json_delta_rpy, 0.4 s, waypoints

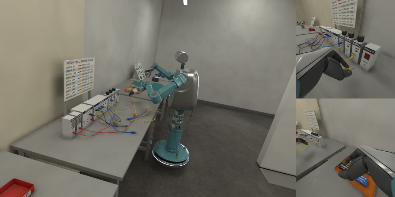R 516 -402 233, -22 63 -75, 94 34 0, 11, tips 15 28 124, 15 66 125, 6 43 74. L 556 216 114, 63 -22 -75, -34 -94 0, 0, tips 15 -36 124, 16 -57 125, 7 -45 62. Base. Camera 50 1962 694, 16 -94 -31, -97 -22 14

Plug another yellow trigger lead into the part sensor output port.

{"right": {"position": {"x": 0.0, "y": -0.1, "z": -0.1}, "thumb": {"thumb_x": 0.3, "thumb_y": 0.6, "thumb_z": -0.2}, "index": {"index_x": -0.4, "index_y": -0.4, "index_z": -0.2}, "middle": {"middle_x": -0.4, "middle_y": 0.3, "middle_z": -0.4}}, "left": {"position": {"x": 59.4, "y": 2.3, "z": -37.5}, "rotation": {"roll": 0.0, "pitch": 0.2, "yaw": 15.2}, "thumb": {"thumb_x": 2.0, "thumb_y": -21.1, "thumb_z": -9.0}, "index": {"index_x": 4.0, "index_y": 23.0, "index_z": -11.0}, "middle": {"middle_x": -0.1, "middle_y": -0.1, "middle_z": 0.2}}, "base": {"forward": -0.1, "left": 0.1, "turn_left": 0.0}}
